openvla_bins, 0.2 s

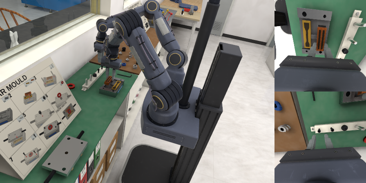R -239 -210 1385, -13 81 56, -28 52 -81, 30. L -161 -87 1268, -13 82 56, -96 -25 15, 26. Base. Camera 724, 13 -82 -56

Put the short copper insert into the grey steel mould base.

128 128 128 128 128 128 69 127 131 130 128 128 128 2 128 128 128
